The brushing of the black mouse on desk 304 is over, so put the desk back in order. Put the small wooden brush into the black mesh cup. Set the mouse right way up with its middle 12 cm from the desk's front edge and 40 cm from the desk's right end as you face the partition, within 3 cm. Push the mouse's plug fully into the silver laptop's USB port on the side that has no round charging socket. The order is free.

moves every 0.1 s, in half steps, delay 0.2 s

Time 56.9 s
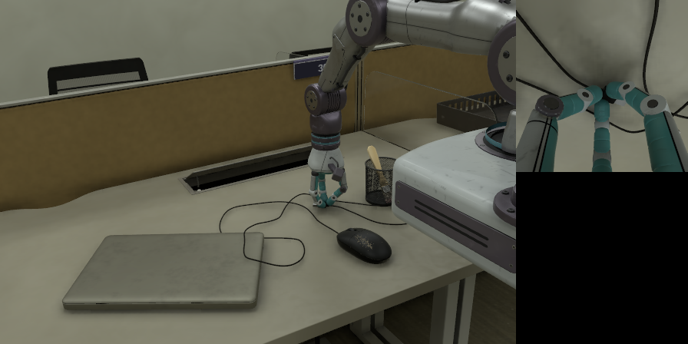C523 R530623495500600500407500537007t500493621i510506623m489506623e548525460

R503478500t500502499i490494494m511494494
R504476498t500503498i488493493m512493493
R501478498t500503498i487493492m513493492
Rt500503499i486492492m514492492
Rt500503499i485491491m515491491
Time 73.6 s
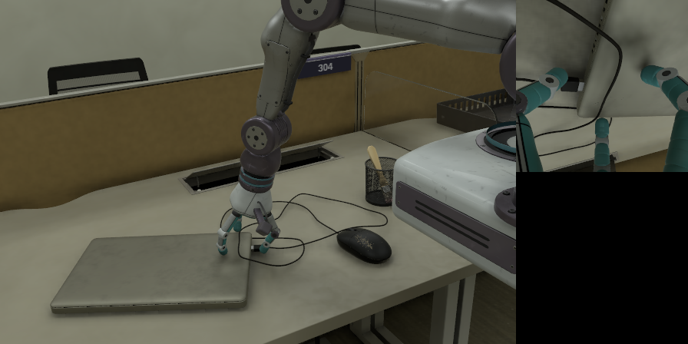C523 R485620453475596515407472525071t500459623i539522623m465520623e521514431

R512510513503494500500i495497501
R512510513506492502500
Rt500498500
R514510515503496500500t500500501i494496501m502499500
Rt500506500i492495500m507496499
R512510513501496498500t500514499i483490498m516491497
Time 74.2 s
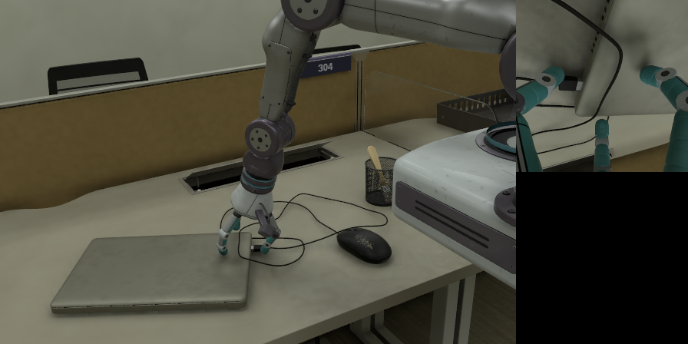C523 R485620453472595517407469521074t500455623i539522623m463521623e521514431

Rt500523495i473484493m525486492
R511510515501496498500t500529492i465480487m529483487
Rt500498500i499499501m491505502
Rt500489503i513508505
Rt500482505i521512508
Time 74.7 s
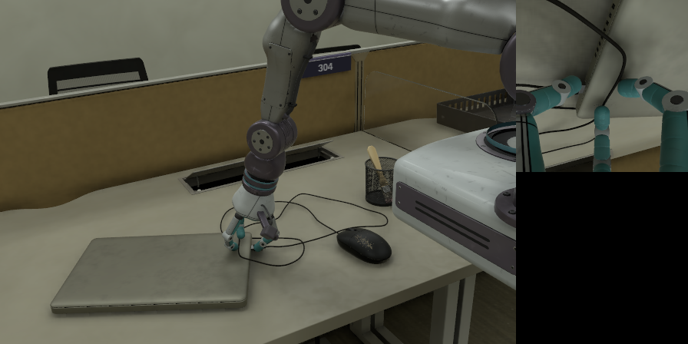C523 R486621453473595517407469520020t500477619i513507616m489506616e521514432

Rt500486503i520512506
Rt500490501i519511504
Ri520511503
Rt500498499i520511503
R506510505t500505499i519511502
